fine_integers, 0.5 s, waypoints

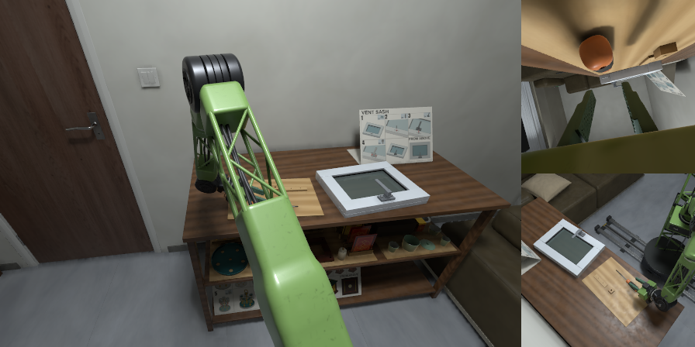R 756 -199 70, -34 -84 -42, 93 -37 0, 44. Camera 21 157 738, 75 -35 -56, -42 -91 0
75559,-19911,6962,18535,12568,-11796,4444

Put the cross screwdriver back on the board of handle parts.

76455,-17663,13091,18531,12558,-11808,4444
